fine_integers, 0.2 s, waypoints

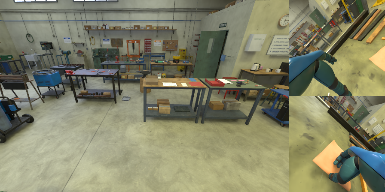R 580 -218 16, 1 0 -100, 100 -3 1, 29, tips 15 25 124, 21 69 125, 4 69 125. L 611 0 274, 0 0 -100, -100 0 0, 96, tips 15 12 123, 21 -106 124, 4 -106 125. Base. Camera 711 1166 988, 89 17 -43, 18 -98 0
57968,-21820,1617,22522,21828,70,2900,1509,2490,12417,2101,6873,12507,417,6906,12488,61079,-41,27441,22219,-22207,-34,9600,1522,1196,12311,2116,-10568,12423,410,-10623,12529,0,0,0

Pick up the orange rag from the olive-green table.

57935,-21875,1275,22536,21828,-7,3066,1508,2387,12458,2102,7081,12607,413,6914,12549,61171,-66,27410,22220,-22200,-24,9600,1522,1196,12311,2116,-10568,12423,410,-10623,12529,1,1,0
